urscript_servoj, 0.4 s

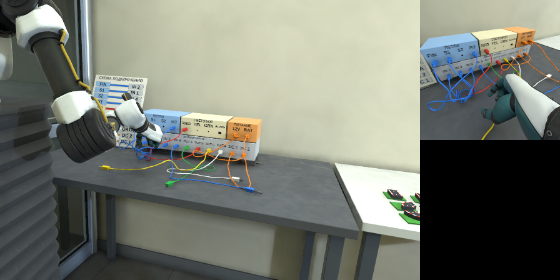R joints -26 32 121 -2 -47 92, 392 -342 109, 48 39 -79, 63 -78 1, 16, tips 15 25 125, 16 69 126, 7 43 74, -10 40 66, -21 39 59. Torso joints 417. Base. Camera -684 -681 395, 97 8 -23, 10 -99 6
servoj([-0.4569, 0.5647, 2.1202, -0.0274, -0.8245, 1.6062])
rq_move(213)
set_thumb([0.015, 0.025, 0.125])
set_index([0.016, 0.069, 0.126])
set_middle([0.007, 0.043, 0.074])
set_ring([-0.010, 0.040, 0.066])
set_little([-0.021, 0.039, 0.059])
set_torso([0.417])
set_base([0.000, 0.000, 0.0000])

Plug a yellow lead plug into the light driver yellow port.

servoj([-0.5122, 0.5220, 2.1507, 0.3156, -0.6854, 1.0865])
rq_move(214)
set_index([0.015, 0.069, 0.126])
set_middle([0.007, 0.043, 0.075])
set_ring([-0.010, 0.041, 0.065])
set_base([0.000, 0.000, -0.0001])
